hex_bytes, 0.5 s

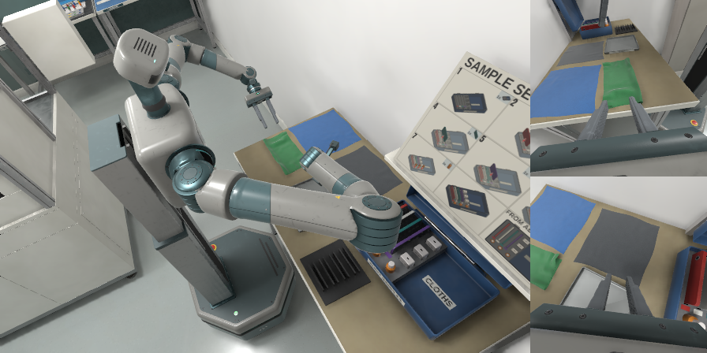R 90 968 721, 29 90 32, 63 7 -77, 34. L -157 1019 1156, 33 59 -74, -91 0 -41, 50. Base. Camera 1078, -14 77 63, 98 18 0

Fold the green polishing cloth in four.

7B0B547A97C88E06F4B4C7AA85DA397F593E8049C8800800800
